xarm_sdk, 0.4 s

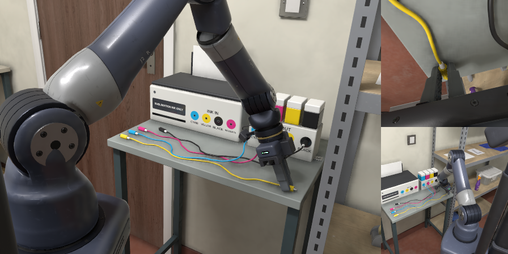R 360 -442 15, -18 -38 -91, 90 -43 0, 12. Camera -397 -266 458, 92 8 -38, 10 -99 3
arm.set_servo_cartesian([359.9, -442.0, 15.1, 180.0, 25.2, 64.4])
arm.set_gripper_position(95)

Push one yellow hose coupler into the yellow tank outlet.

arm.set_servo_cartesian([359.9, -441.7, 37.3, 180.1, 25.1, 70.0])
arm.set_gripper_position(1)
